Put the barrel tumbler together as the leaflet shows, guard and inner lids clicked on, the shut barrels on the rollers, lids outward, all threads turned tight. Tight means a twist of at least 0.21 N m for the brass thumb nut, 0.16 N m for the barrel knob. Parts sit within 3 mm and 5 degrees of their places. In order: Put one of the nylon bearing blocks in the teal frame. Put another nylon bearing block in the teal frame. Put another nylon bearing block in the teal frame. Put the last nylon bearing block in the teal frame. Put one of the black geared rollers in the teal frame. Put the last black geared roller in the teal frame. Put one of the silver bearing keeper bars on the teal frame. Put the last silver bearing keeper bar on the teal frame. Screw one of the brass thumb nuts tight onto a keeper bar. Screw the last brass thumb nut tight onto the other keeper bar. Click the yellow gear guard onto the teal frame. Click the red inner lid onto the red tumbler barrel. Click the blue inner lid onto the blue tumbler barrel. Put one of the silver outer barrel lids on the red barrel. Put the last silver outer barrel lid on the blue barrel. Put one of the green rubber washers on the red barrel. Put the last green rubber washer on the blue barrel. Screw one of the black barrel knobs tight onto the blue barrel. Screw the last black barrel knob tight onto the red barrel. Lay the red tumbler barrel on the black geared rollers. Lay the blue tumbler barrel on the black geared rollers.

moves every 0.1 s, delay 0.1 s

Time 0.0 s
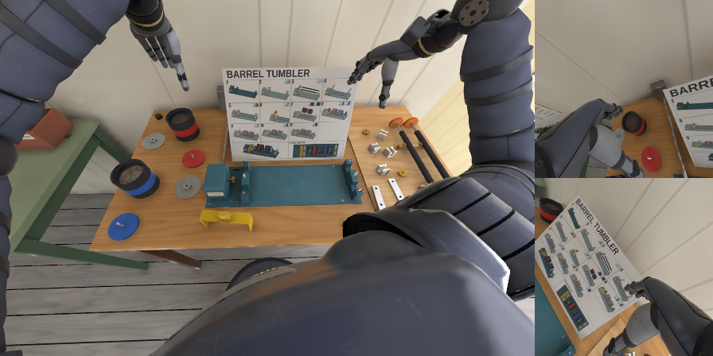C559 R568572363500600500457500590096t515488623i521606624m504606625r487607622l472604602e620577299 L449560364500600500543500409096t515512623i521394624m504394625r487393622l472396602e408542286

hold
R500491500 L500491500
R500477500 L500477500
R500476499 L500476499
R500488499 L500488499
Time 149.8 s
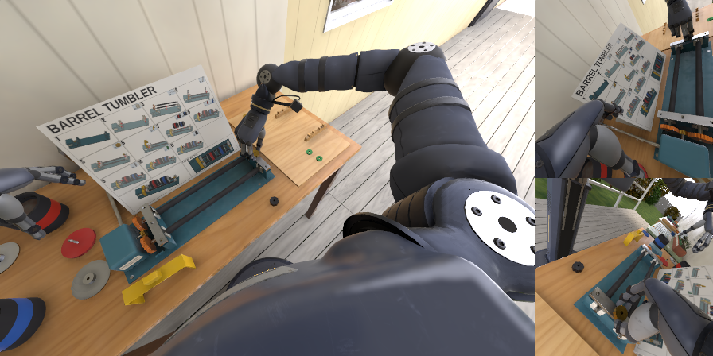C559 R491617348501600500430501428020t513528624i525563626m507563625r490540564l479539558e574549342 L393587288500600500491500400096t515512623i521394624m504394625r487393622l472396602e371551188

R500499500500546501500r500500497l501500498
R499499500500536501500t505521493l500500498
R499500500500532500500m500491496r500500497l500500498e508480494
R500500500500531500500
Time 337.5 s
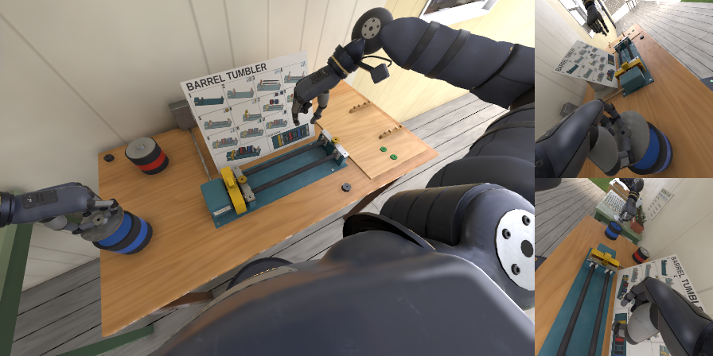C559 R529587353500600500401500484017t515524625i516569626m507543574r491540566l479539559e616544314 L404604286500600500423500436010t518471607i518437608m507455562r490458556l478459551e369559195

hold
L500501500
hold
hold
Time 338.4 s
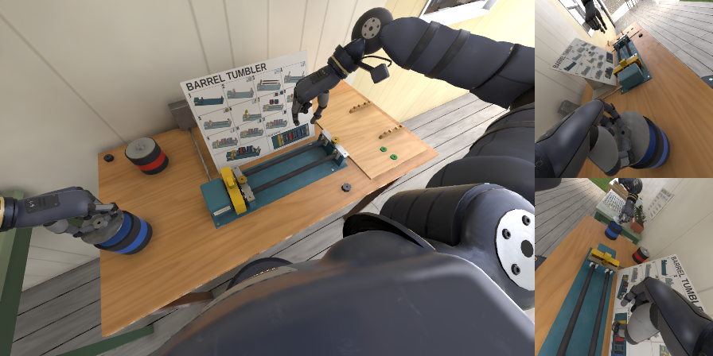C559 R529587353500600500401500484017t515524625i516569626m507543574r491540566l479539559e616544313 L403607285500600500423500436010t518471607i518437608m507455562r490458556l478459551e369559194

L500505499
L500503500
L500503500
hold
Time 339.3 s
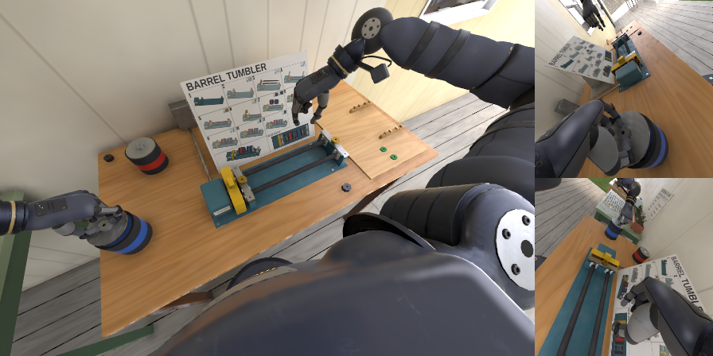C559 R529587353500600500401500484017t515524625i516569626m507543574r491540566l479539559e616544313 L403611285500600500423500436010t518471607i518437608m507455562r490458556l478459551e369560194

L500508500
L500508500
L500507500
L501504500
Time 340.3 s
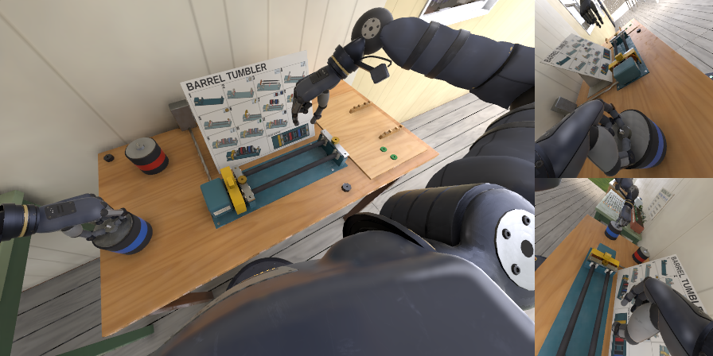C559 R529587353500600500401500484021t515522625i515573626m507543574r491540566l479539559e616544314 L403615285500600500424500436010t518471607i518437608m507455562r490458556l478459551e370561195

Rt501474498i501523498
Rt501482497i501514497
Rt500491498
hold
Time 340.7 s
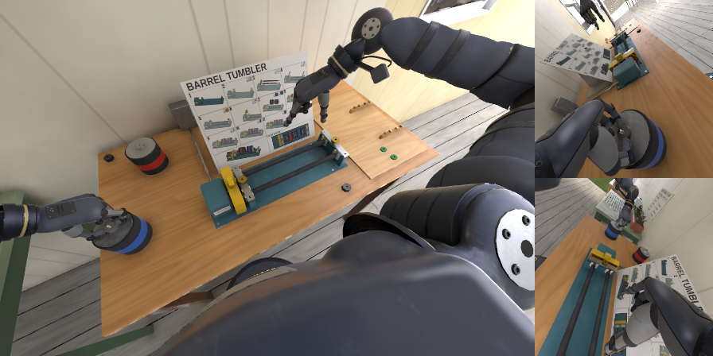C559 R529587353500600500401500484067t515491624i515602625m507543574r491540566l479539559e616544314 L403615285500600500424500436010t518471607i518437608m507455562r490458556l478459551e370561195

hold
R512505502500513500500t500508501i500491501 Lt500496498i501505498
R524509504500527500500t500515501i500488501 Lt500499500i500501500
R530510503500532501500t500515499i500489500 L501500499t500502500i500499500
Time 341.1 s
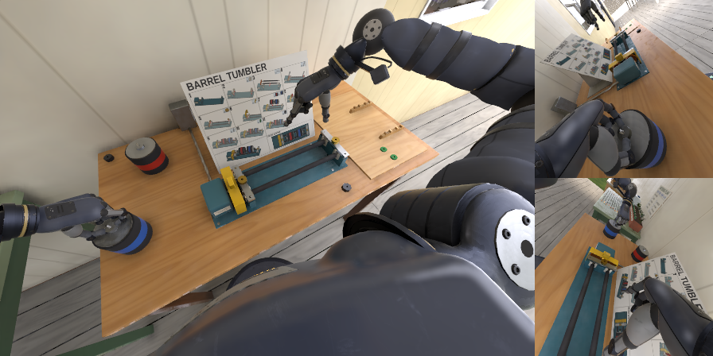C559 R531588353501600500400501492067t515490624i515601625m507543574r491540566l479539559e618545311 L403615285500600500423500436010t518471607i518437608m507455562r490458556l478459551e370561194

R529511503500532501500t500512494i500495498 Lt500504501i500497500
R527512504500532500500t500512487i500492489 L500500500t500504500i500496500
R526511504500532499500t501510485i501489482 L499497500t499507500i499491500m500501503r500501502l500501501
R527511504500532499500t501510488i501490484e510515472 L499485500t499507500i499493499m500502507l501503503
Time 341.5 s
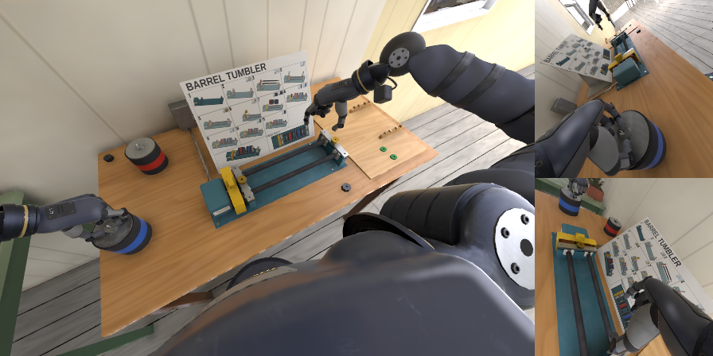C559 R543593355500600500408499540041t515509618i515587623m507543574r491540566l479539559e626553296 L403615285500600500423500436015t518475607i518434608m507455562r490458556l478459551e369561194

R528511504500532500500t500505494i501491492e508515474 L498471500t499503499i499496499m500502507r500501506l500502505
R528511504500532500500t500503498i500497498e506512476 L492460503t499499499m500500506r500501504e498492502
R528511504500532500500t500502500 L485455506t500498499m499499505l500500502e498493507
R527511504500532500500t500504499i500498499m500500499r499500499 L479455508r500500502l501500502e497496511
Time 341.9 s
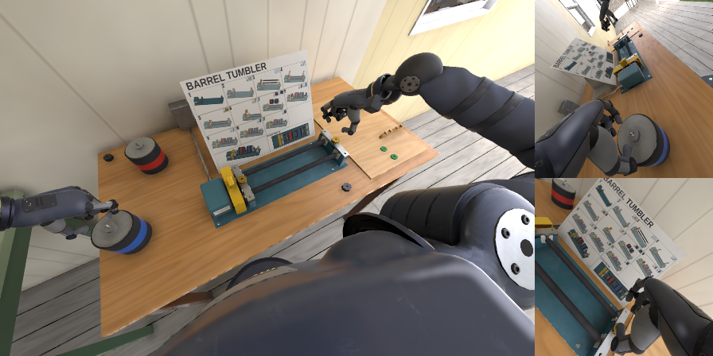C559 R556598357500600500438500578025t516518607i516574608m507543574r491540566l479539559e630558285 L401604286500600500423500436022t517480607i517427607m507457570r490460561l478461556e369558195

R527512503500532500500t500502500i500497500m499500500r499500500 L478460509m500500503r500500502
R527511504500532499500i500498500 L486475505r500500502
R528512504500532499500t501504499i501495499m500500498r500500498l500501498 L496491502r500500502l500500502
R528512504500532500500t500499500i500499500m501500500r501500500l501500500e500502499 L500499500r500500502
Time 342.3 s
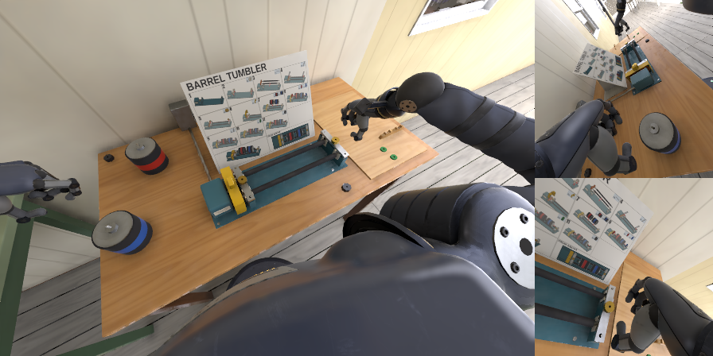C559 R568603358500600500482500598022t516521607i517572607m506543574r490540566l479539559e631560278 L394588288500600500423500436021t517479606i517427607m506457574r490460564l479461557e368558199

R528512503500532500500t500503499i500496499m500500499r500500499l500500499e500502501 Lr500500502
R528512504500532500500t500499500i499502501m500500501r500500501l500500501e498499507
R527512504500532499500i500502501m500500501l500500501e498496511
R527513504499532499500t500499501r500500501e498497513
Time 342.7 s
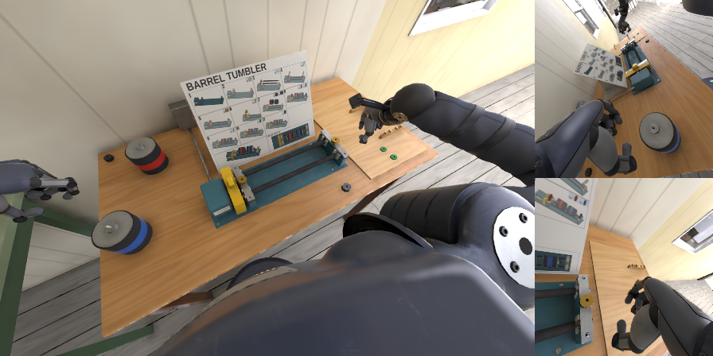C559 R581608360499600501530500595018t516523606i517569607m506543573r490540565l479539558e631561278 L393587289500600500423500436021t517478606i517427607m506457574r490460566l478461559e368558199

R527512504500532500500i500501500
R528513504500532500500
R528513504499532500500
R528513504499532499500
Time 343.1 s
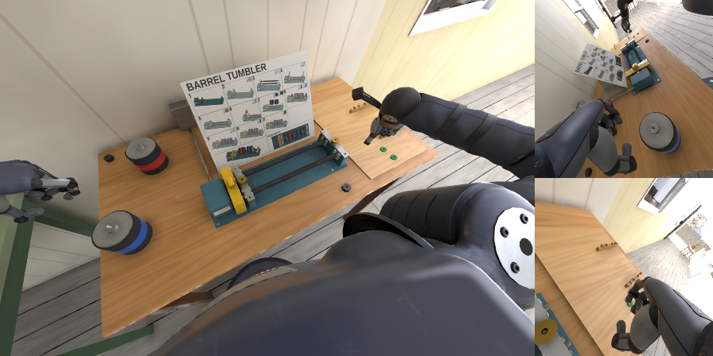C559 R593614362499600501571500570020t516522607i517572608m506543574r490540566l479539560e630559284 L394588289500600500423500436021t517478606i517427607m506457574r490460566l478461559e368558199

R527513504500532499500
R527515504500532500500
R528515504500532500500
R528517504500532499500
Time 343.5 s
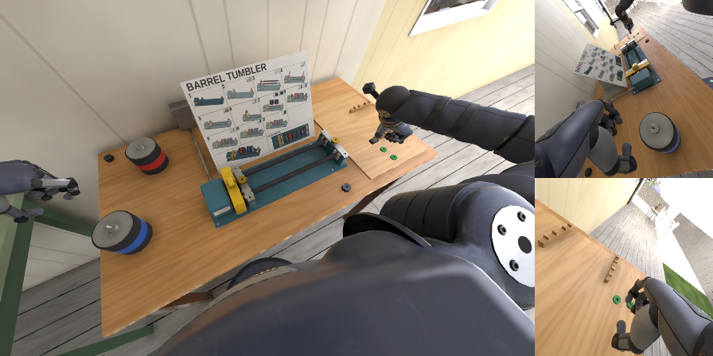C559 R605620363499600500596500528020t516522607i517572607m506543574r490540566l479539560e628555292 L394588288500600500423500436021t517478606i517427607m506457574r490460566l478461559e368558199

R526518504500530499500
R517514503500521500500
R508508501500510500500
R503503500500503500500
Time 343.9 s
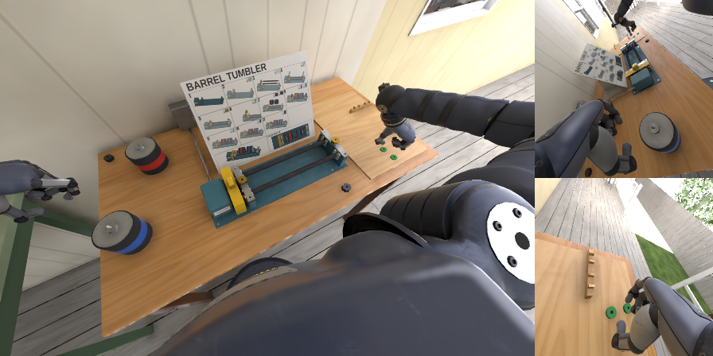C559 R616628365500600500599500486020t516522607i517572607m506543574r490540566l479539560e624552300 L394588288500600500423500436021t517478606i517427607m506457574r490460566l478461559e368558199

R501501499500501500500
hold
hold
hold
hold
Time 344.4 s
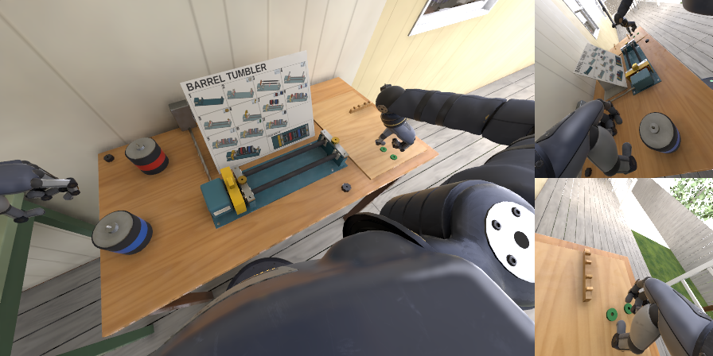C559 R616629365500600500599500483020t516522607i517572607m506543574r490540566l479539560e624552301 L394588288500600500423500436021t517478606i517427607m506457574r490460566l478461559e368558199

hold
R499511504
R498522508
R499521506 L500500501
R500514502e495502506
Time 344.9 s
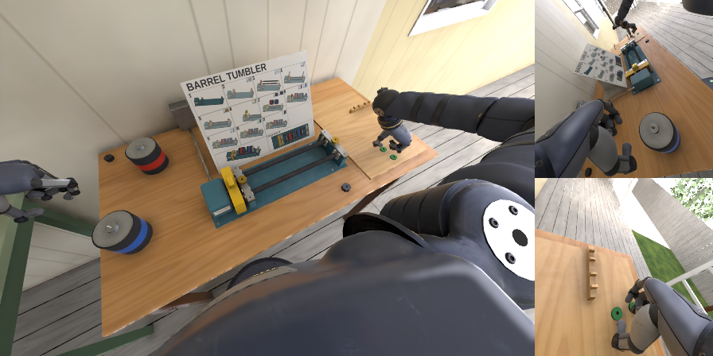C559 R616633367500600500599500483020t516522607i517572607m506543574r490540566l479539560e622551305 L394587289500600500423500436021t517478606i517427607m506457574r490460566l478461559e368558199

R500507500e498503502
R500503500e499502501
Re499500500
R499502500
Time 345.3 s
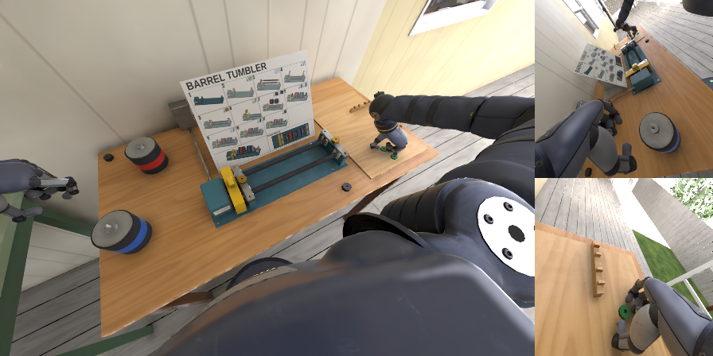C559 R616636367500600500599500483020t516523606i517571607m506543574r490540566l479539560e621551307 L394587289500600500423500436021t517478606i517427607m506457574r490460566l478461559e368558200

R500502500i500500501
Rt501499500
R499502500t501504500i500497501 L500500500
Rt501505500i500496501
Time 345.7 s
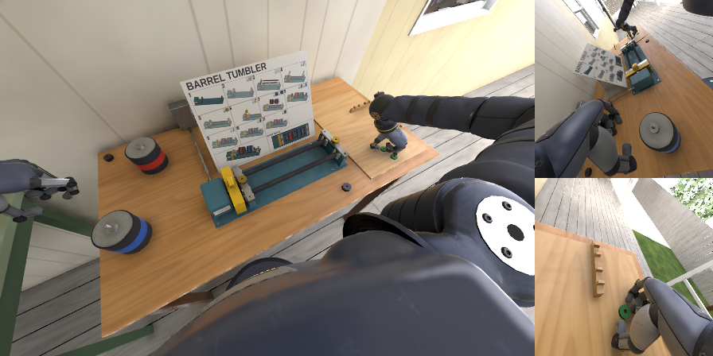C559 R616636367500600500599500483020t517522606i517571607m506543574r490540566l479539560e621551307 L394587289500600500423500436021t517478606i517427607m506457574r490460566l478461559e368558200

Ri500496501
Ri500496501
Ri500496501
Rt500502500i500496500
Rt500502500i500496500
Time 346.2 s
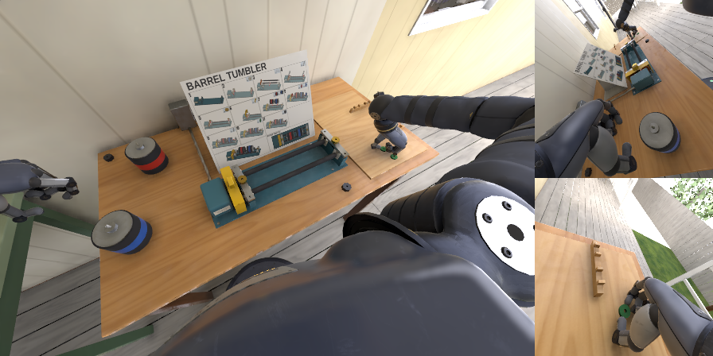C559 R616636367500600500599500483012t517527606i517566607m506543574r490540566l479539560e621551307 L394587289500600500423500436021t517478606i517427607m506457574r490460566l478461559e368558200

Rt500503500i500496501
Rt500503500i500496501
Rt500500499i500499500
Rt500502499i500498499m500500498r500500498l500500498
Rt501505498i501496498m500500497r500500497l501500497
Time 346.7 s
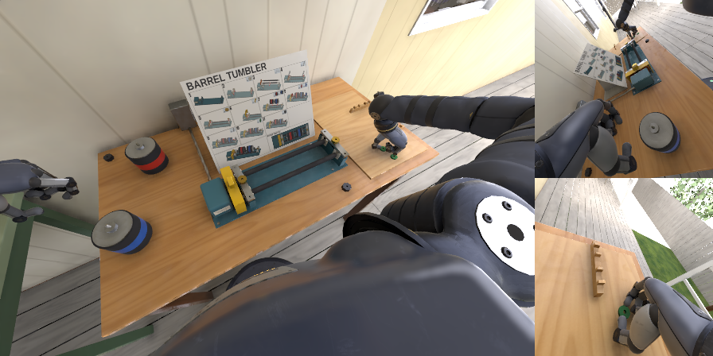C559 R616636367500600500599500483009t517529606i518563607m506543574r490540566l479539560e621551307 L394587289500600500423500436021t517478606i517427607m506457574r490460566l478461559e368558200

R500502500m500500497
Rt501506498i501494498m500500497r500500497l501501497
Rt500505498m500500497r500500497
Rm500500497l500500498
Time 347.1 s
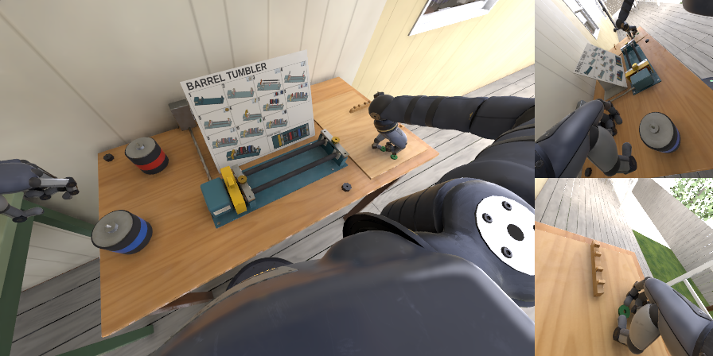C559 R616636367500600500599500483008t518530606i518563607m506544570r490540562l479540556e621551307 L394587289500600500423500436021t517478606i517427607m506457574r490460566l478461559e368558200

Rm500500497r500500497l500500498
R501500500
R501491500m500500497r500501497l500501498
R499479499
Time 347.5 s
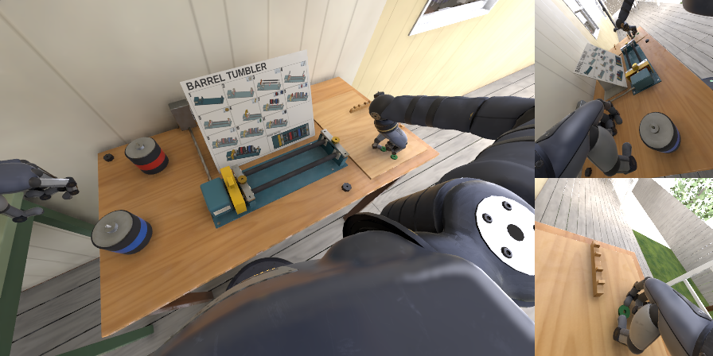C559 R616636367500600500599500483008t518530606i518563607m506544567r490540559l479540553e621551307 L394587289500600500423500436021t517478606i517427607m506457574r490460566l478461559e368558199

R492466491500497500500m500500497l500501498
R482460483500494500500m500501498r500501498
R471463482500490500500
R462470484500486500500 L500500500
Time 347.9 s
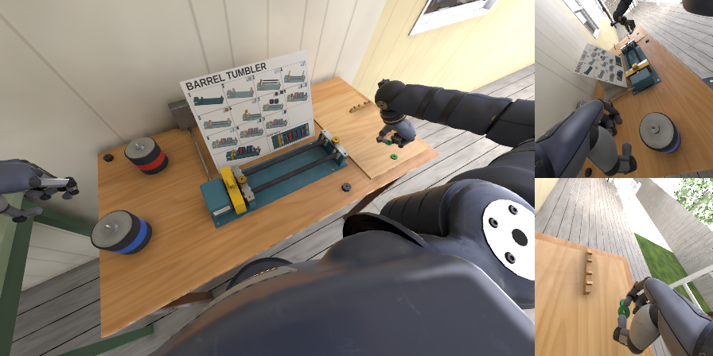C559 R610621363500600501599500489009t518530606i518563607m507544563r490541557l478541551e625552300 L393587289500600500423500436021t517478606i517427607m506457574r490460566l478461559e368558200

R455476488500484500500r499502499l500501500
R452480489500484500500
R451482489500483500500
R451483489500483501500
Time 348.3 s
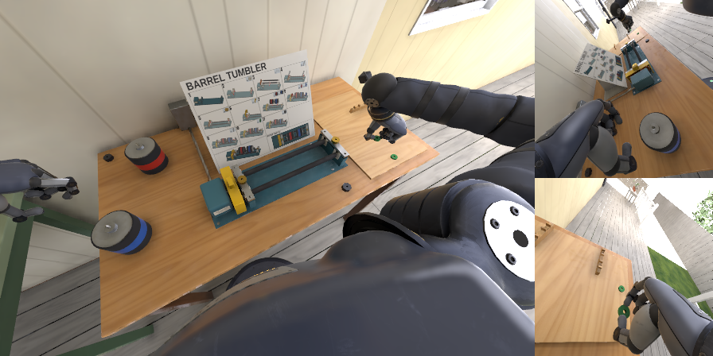C559 R591611357500600501599500513009t518530606i518563607m506545563r490543556l478542551e625552299 L394587289500600500423500436021t517478606i517427607m506457574r490460566l478461559e368558199

R451486490500483501500
R450489492500483501500
R449490493500482500500
R449490493500482500500
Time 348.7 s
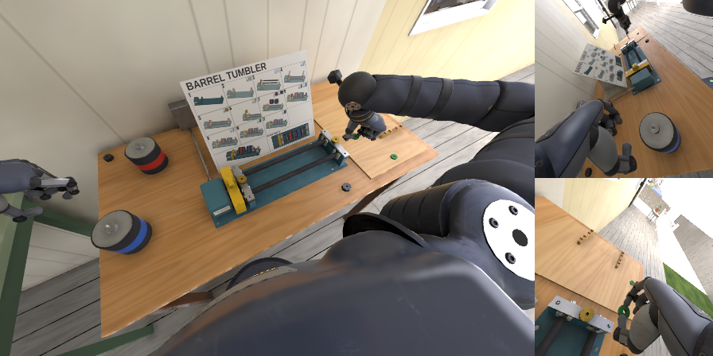C559 R569605353499600502592500539009t518530606i518563607m506545563r490543556l478542551e620549309 L394587289500600500423500436021t517478606i517427607m506457574r490460566l478461559e368558200

R448491493500482501500
R448493494500482501500e468485532
R448493494500482501500e465485531
R448493494500482501500e462489529
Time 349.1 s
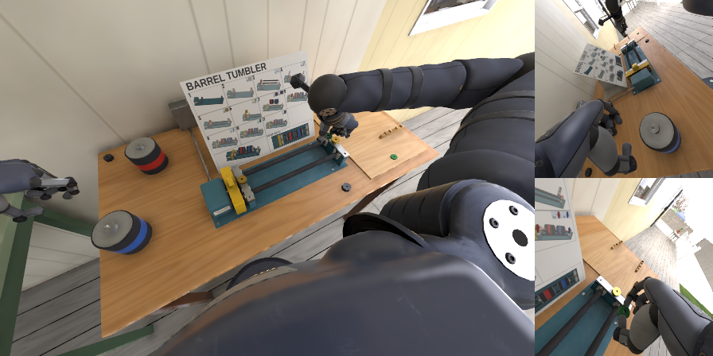C559 R546602350499600502578500562009t518530606i518563607m506545563r490543556l478542551e607544323 L394587289500600500423500436021t517478606i517427607m506457574r490460566l478461559e368558200

R448495494499482501500e463490526
R449495496499482501500e460490523
R449495496500482501500e458481519
R448496496500482501500e456480516
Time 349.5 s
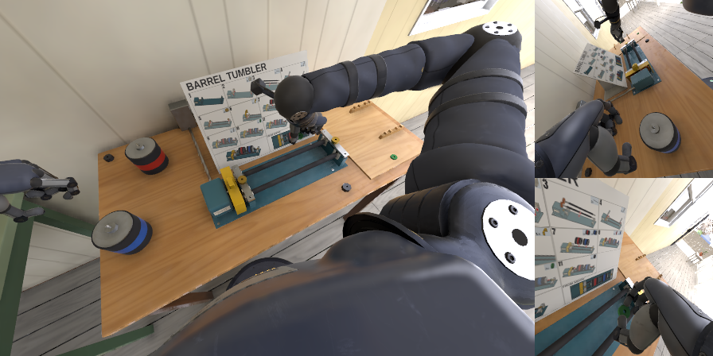C559 R523599348498600501558501581009t518530606i518563607m506545563r490543556l478542551e590539335 L394587289500600500423500436021t517478606i517427607m506457574r490460566l478461559e368558199

R448496496500482501500
R448496496500482501500
R448498497500482501500
R452498498500484502500e465496506
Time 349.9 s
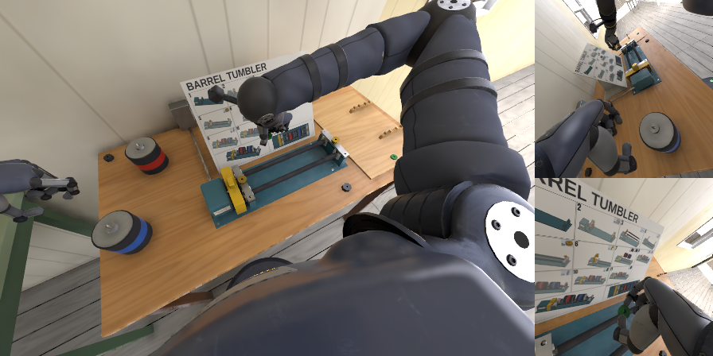C559 R500598346497600500534501594009t518530606i518563607m506545563r490543556l478542551e571533341 L394587289500600500423500436021t517478606i517427607m506457574r490460566l478461559e368558199

R471499498500490501500
R491499499
hold
R502500501500500501500
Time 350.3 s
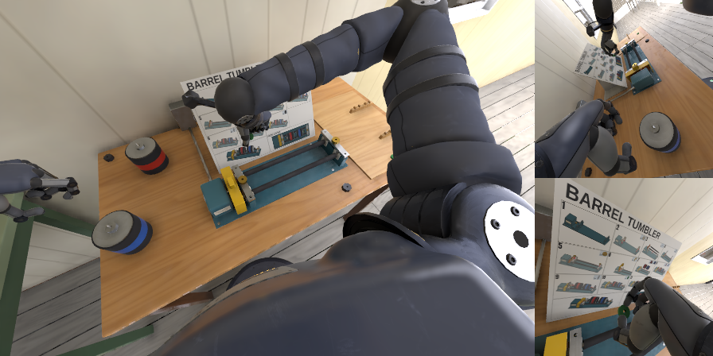C559 R489597346497600500522501598009t518530606i518563607m506545563r490543556l478542551e561532343 L394587289500600500423500436021t517478606i517427607m506457574r490460566l478461559e368558200

R497500500500499501500
R477499499500492501500
R457499498500485501500
R447499498501482500500e463498501
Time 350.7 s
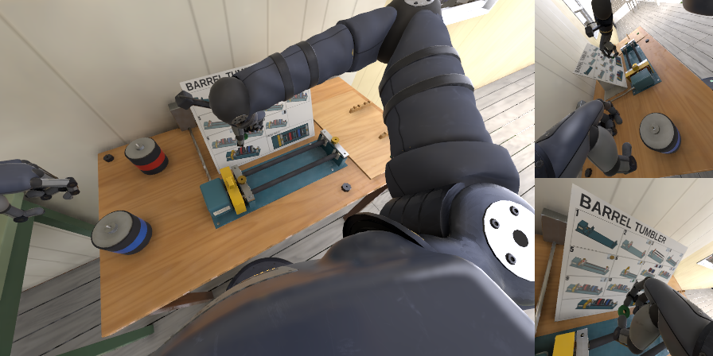C559 R482597345495600499514502599009t518530606i518563607m506545563r490543556l478542551e558532343 L393587289500600500423500436021t517478606i517427607m506457574r490460566l478461559e368558199

R447500499501482500500e463497499
R448500499500482501500
R449500499500482501500
R448501500500482501500
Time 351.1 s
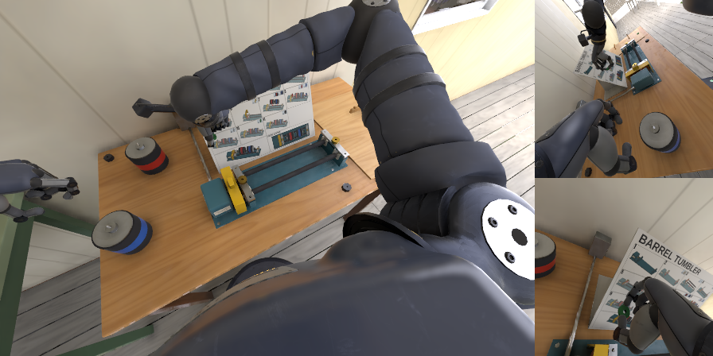C559 R460597345496600498486501599009t518530606i518563608m506545563r490543556l478542551e543532343 L394587289500600500423500436021t517478606i517427607m506457574r490460566l478461559e368558200

R447502500500482502500e468506495
R447503501500482502500e469507494
R447503501500482501500e468508492
R447504502500482501500e466510490
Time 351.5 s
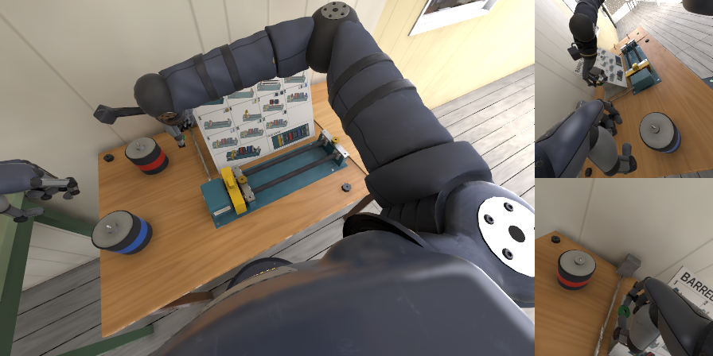C559 R436598345496600497460502592009t518530606i518563608m506545563r490543556l478542551e529535341 L394587289500600500423500436021t517478606i517427607m506457574r490460566l478461559e368558200

R447506503500482501500
R449507506500482501500
R450508508500482502500
R452511511500484502500e465535482 Le500499500
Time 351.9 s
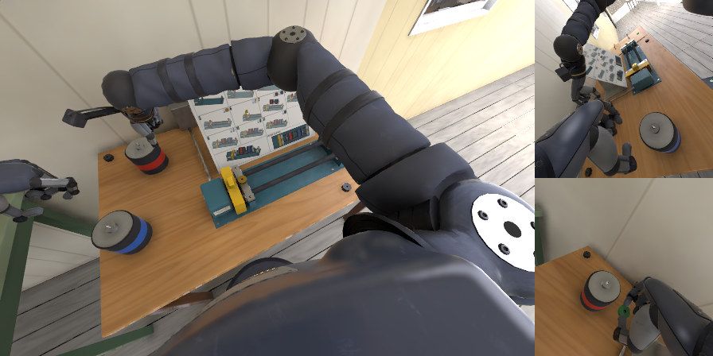C559 R414601347497600495437502577009t518530606i518563608m506545563r490543556l478542551e513541336 L394587289500600500423500436021t517478606i517427607m506457574r490460566l478461559e368558200

R456514514500486501500e463538476
R471515513500490501500
R485510509500495501500
R495505506
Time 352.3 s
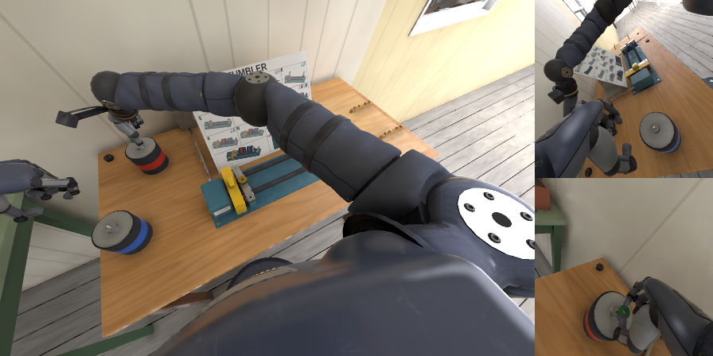C559 R398606351498600493424503564009t518530606i518563608m506545563r490543556l478542551e499553327 L394588289500600500423500436021t517478606i517427607m506457574r490460566l478461559e369557199

hold
R500500501501500501500
hold
R499501500
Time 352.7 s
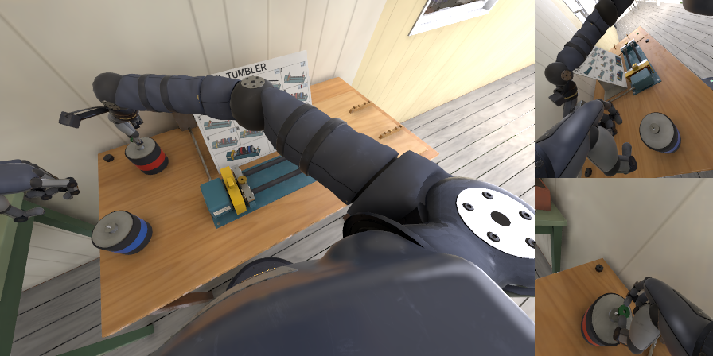C559 R397607352497600494423501564009t518530606i518563608m506545563r490543556l478542551e496555325 L394587289500600500423500436021t517478606i517427607m506457574r490460566l478461559e368557199

hold
Rt499505498i501493497
hold
hold
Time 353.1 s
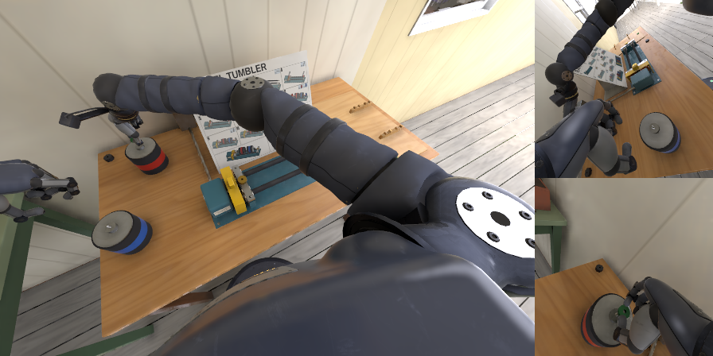C559 R396607353497600494423501564009t517530606i518563608m506545563r490543556l478542551e496555325 L394587289500600500423500436021t517478606i517427607m506457574r490460566l478461559e368557199

hold
R501503498501500499500
R500506496502500499500
R500507497
